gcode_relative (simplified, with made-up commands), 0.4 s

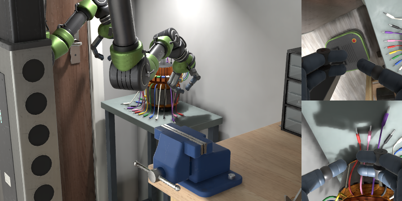R 542 48 99, 13 14 -98, -98 14 -11, 14, tips 0 -16 129, 12 15 130, -12 15 131. L 334 273 209, -18 8 -98, 86 -47 -19, 13, tips 0 16 130, 12 -14 131, -12 -14 131. Base. Camera -619 -1354 672, 55 77 -32, 81 -59 -1

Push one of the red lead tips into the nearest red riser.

T1 G91 G1 X2.3 Y0.8 Z-11.3 A-3.2 B11.5 C4.2 S14.0
T2 G91 G1 X0.0 Y0.0 Z0.0 A0.0 B0.0 C0.0 S13.4
